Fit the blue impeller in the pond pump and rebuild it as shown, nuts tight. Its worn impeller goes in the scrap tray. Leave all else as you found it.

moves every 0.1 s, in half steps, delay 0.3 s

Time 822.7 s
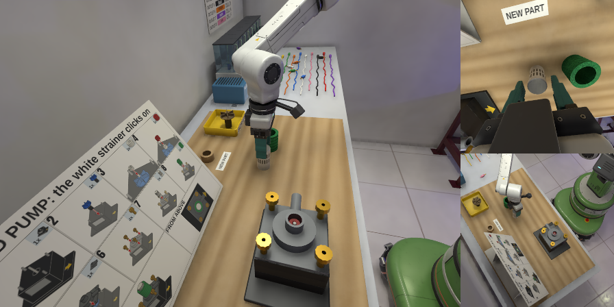C539 R519609380500600500529500596056e578509423

hold
R502500501500500500470
hold
hold
hold
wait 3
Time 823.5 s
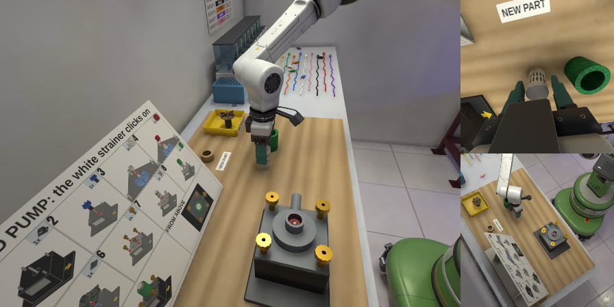C539 R519613380500600500529500596052e577513422

hold
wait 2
R500492500
R501480498
R501452490
R501426479
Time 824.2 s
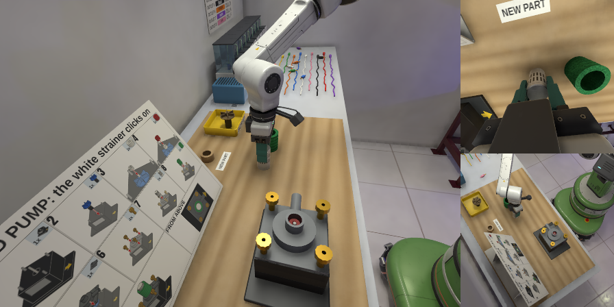C539 R519612380500600500529500596038e577513422

R502412458
R505412438
R507420420
R506430411
R507442403
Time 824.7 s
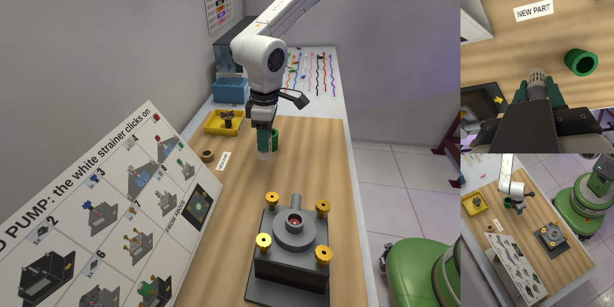C539 R520594371500600500529500596038e575501421

R509448399
R510454395
R508460395
R509466393
R509472391
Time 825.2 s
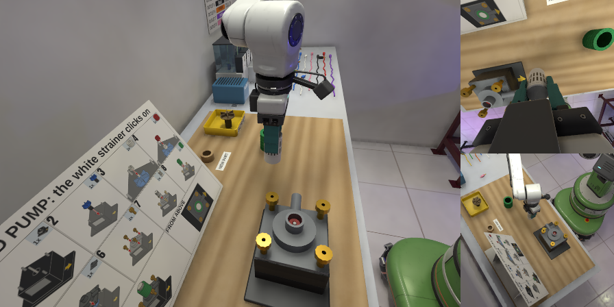C539 R522579346500600500529500596038e562491412

R510478389
R509486391
R508502407
R506514430
R503518463
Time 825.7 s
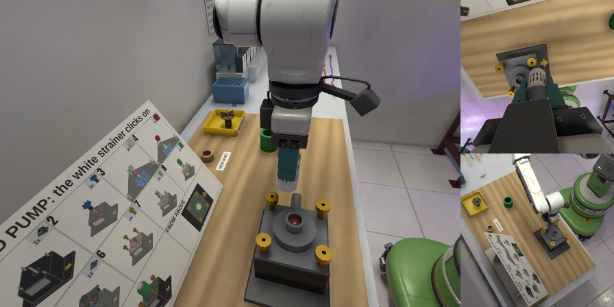C539 R524572318500600500529499596038e544488393

R502516488
R500510500
hold
hold
hold
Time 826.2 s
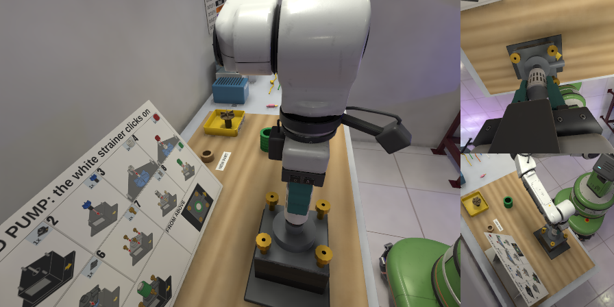C539 R525576308500600500529500596038e538491385

R502506501
R502514501
R500518500
R500518500
R500518500
R501516498
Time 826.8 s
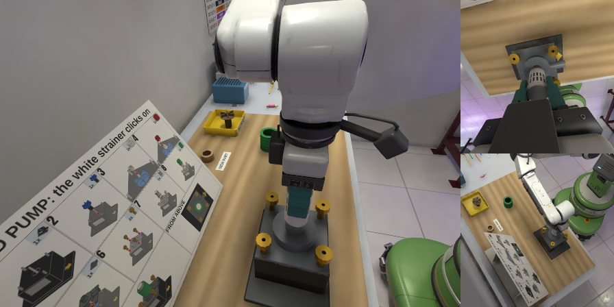C539 R525578308500600500529500596038e538492385

R500510500
hold
hold
hold
R500506500
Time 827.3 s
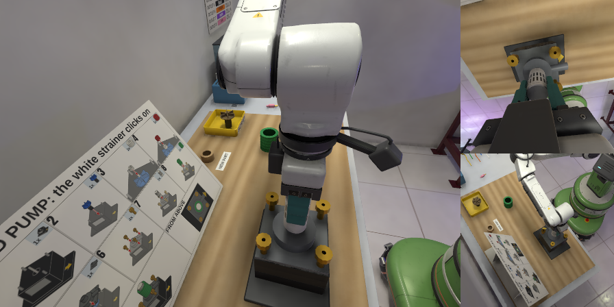C539 R524582308500600500529500596038e537495384

R500514500
R503518499
R503516499
R500516500
R500522500
hold
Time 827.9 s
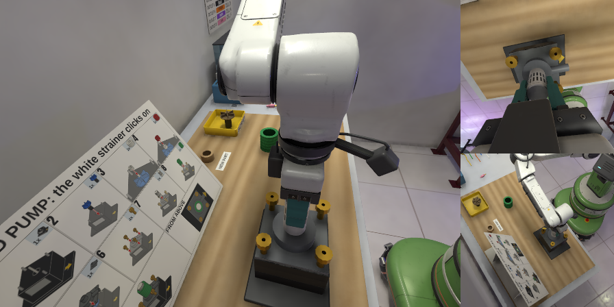C539 R524584308500600500529500596038e537496384

hold
R502514501
R502508501
R502500501
R502494501
hold
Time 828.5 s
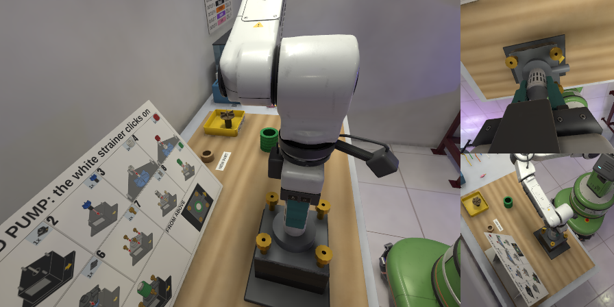C539 R524584308500600500529500596038e537497384

hold
hold
R503496499
R502498501500500500518
hold
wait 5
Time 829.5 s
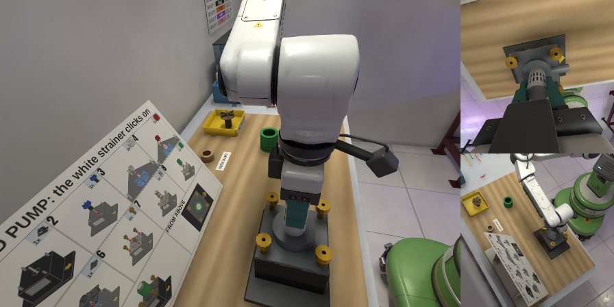C539 R524584308500600500529500596038e537497384

hold
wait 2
R501488498
R501474498
R500456500
R501448504500500500517
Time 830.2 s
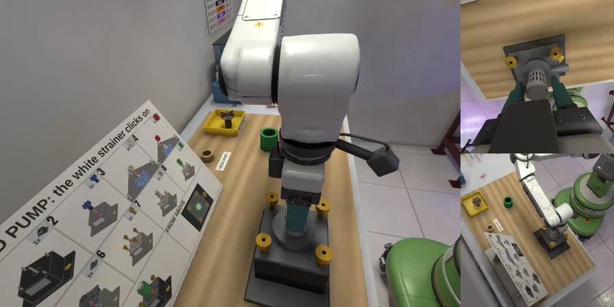C539 R525584308500600500529500596056e537496384

R500452523
R500464549
R501478579
R502490596
R502498607
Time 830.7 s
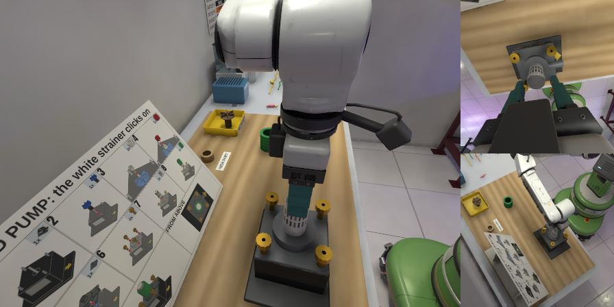C539 R524573311500600500529500596058e542489390

R502504607
R502508607
R500512606
R500514606
R500518606
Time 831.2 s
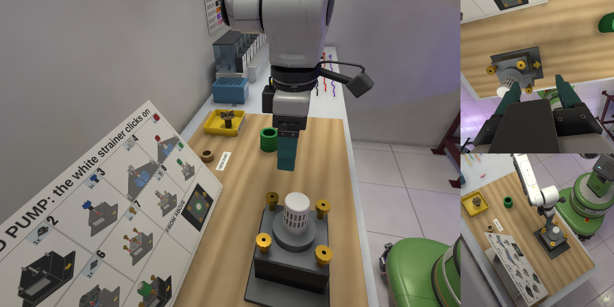C539 R525572337500600500529500596073e561488410

R501522604
R501524604
R502528603
R502532603
R502538601
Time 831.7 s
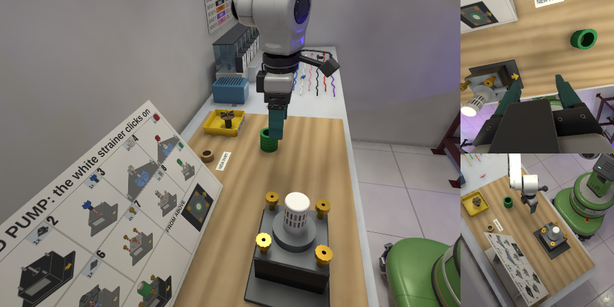C539 R525576365500600500529500596073e581491422

R502544596
R502556590
R501564581
R501574562
R501574539
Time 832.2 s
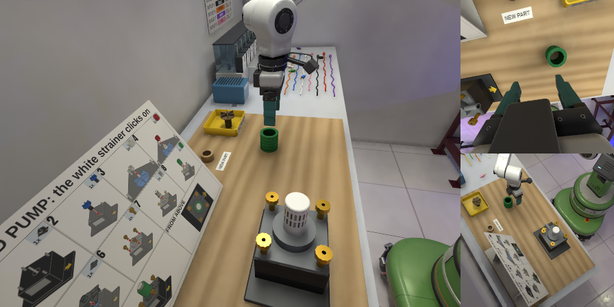C539 R526587391500600500529500596073e594499428

R500554517
R498530506
R500512500
hold
hold
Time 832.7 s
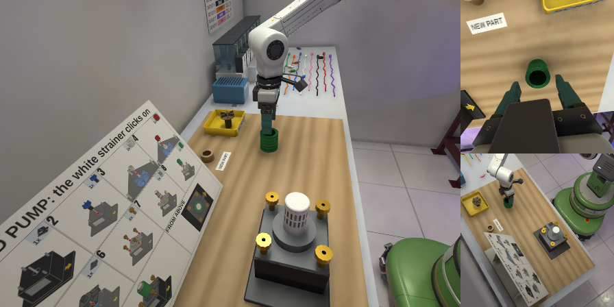C539 R526603403500600500529500596073e596509429

R500498500
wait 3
R500508500
R500518500
R503534499
R503542499
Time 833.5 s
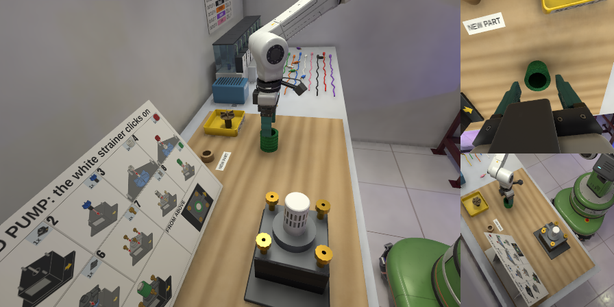C539 R526604403500600500529500596073e595509429

R502544501
R500538500
R500522500
hold
hold
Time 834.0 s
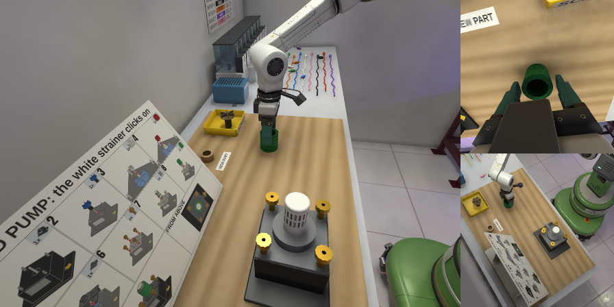C539 R526614403500600500529500596073e594516428

R500498500500500500497
hold
hold
R500500500500500500497
hold
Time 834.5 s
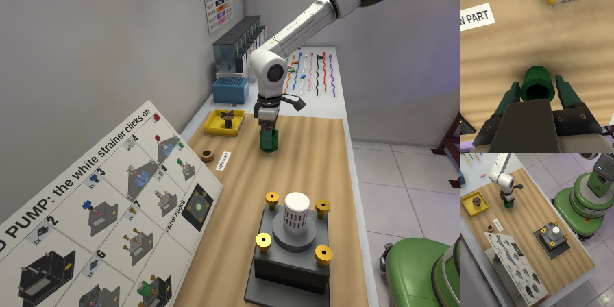C539 R526616403500600500529500596070e594516428

R500500500500500500497
hold
R500498500500500500497
hold
R500500500500500500497
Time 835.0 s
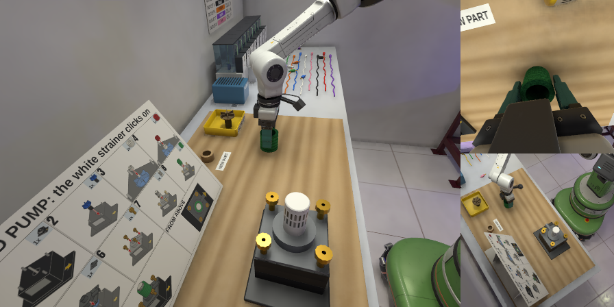C539 R526616403500600500529500596064e594516428

hold
R500500500500498500497
hold
R500500500500500500500
R503500499500500500497
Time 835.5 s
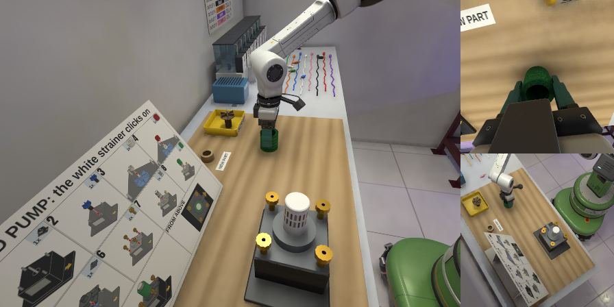C539 R526616403500600500529500596057e594516428

hold
R500500500
R500500500500500500497
hold
hold
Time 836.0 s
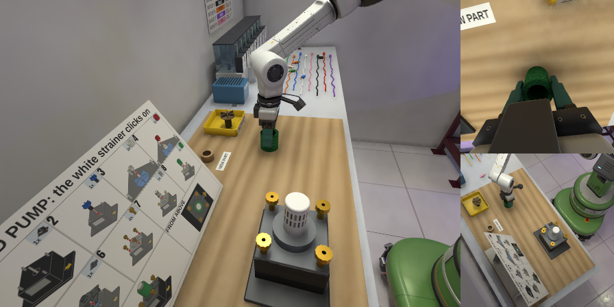C539 R526616403500600500529500596053e594516428

R500492500500500500497
R501480498
R499450491
R499422480
R499406461500500500497
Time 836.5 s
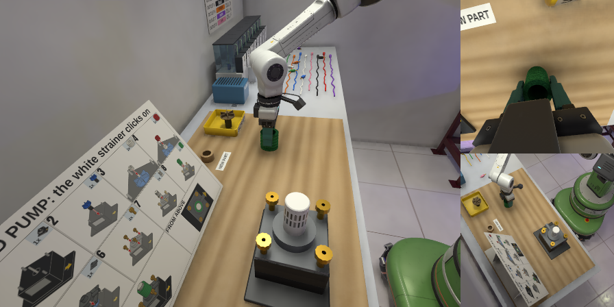C539 R526615403500600500529500596050e594516428

R501406443500500500496
R499412425500500500508
R499420415498500499508
R500430406
R499436402
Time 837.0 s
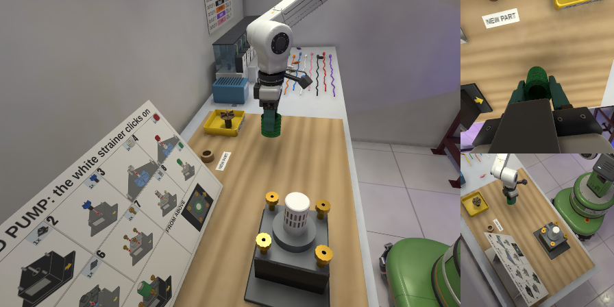C539 R526592391499600500529500596046e593500428

R498442397
R500448394
R498452393
R499456391
R499462389
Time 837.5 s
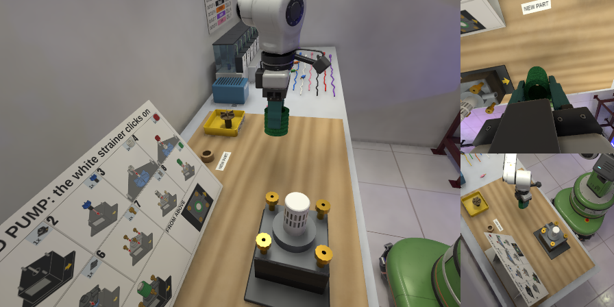C539 R525575365500600500529500596047e580489421

R500466387
R498468387
R499472385500500500500
R499480385
R498486387
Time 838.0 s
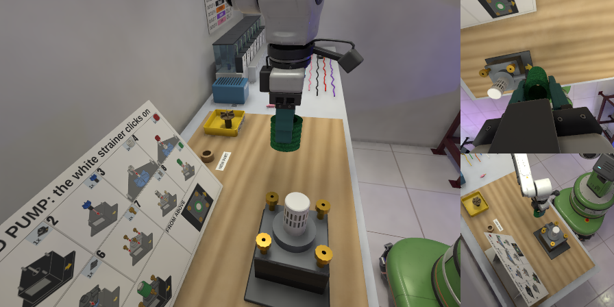C539 R525566339500600500529500596046e564484411

R498500404
R500514428
R501520462
R501516485
R500510500
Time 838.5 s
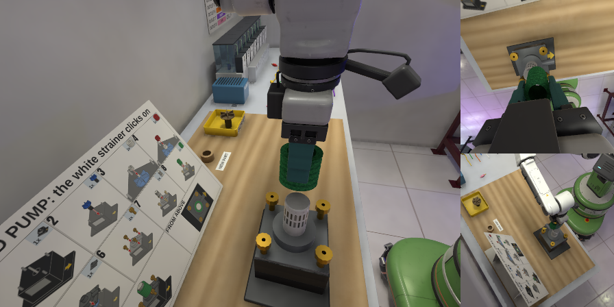C539 R524564310500600500529500596046e542483387

hold
hold
hold
R500504500
R500510500
R500514500
